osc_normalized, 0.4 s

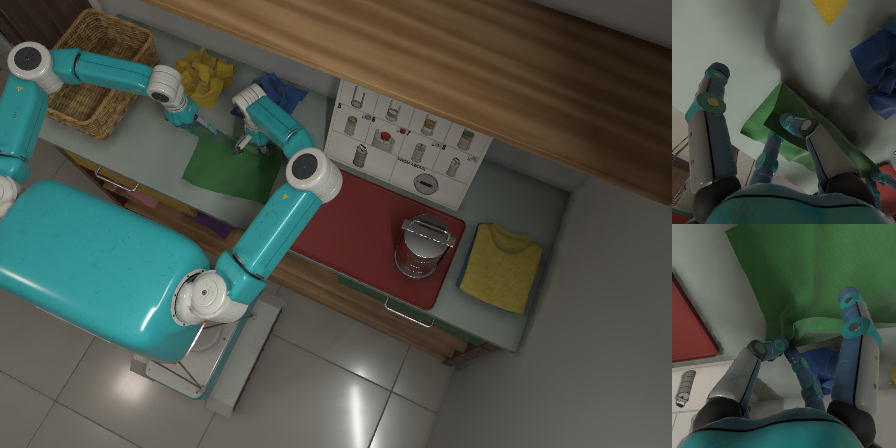R 495 -123 101, 1 -1 -100, 84 55 0, 0, tips 0 -3 123, 75 0 122, 0 10 122, -76 0 122. L 466 89 111, 7 1 -100, 100 6 7, 0, tips 0 2 124, 75 0 122, 0 -4 127, -75 0 122. Base. Camera -44 -583 1330, 31 14 -94, 40 -92 0

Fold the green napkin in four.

[-0.129, -0.027, -0.070, 0.002, -0.001, 0.131, 1.00, 0.000, 0.000, 0.000, 0.000, 0.000, 0.000, 0.000, 0.000, 0.000, 0.000, 0.000, 0.000, -0.168, -0.032, -0.068, 0.019, -0.127, 0.059, 1.00, 0.000, 0.000, 0.000, 0.000, 0.000, 0.000, 0.000, 0.000, 0.000, 0.000, 0.000, 0.000, 0.000, 0.000, 0.000]
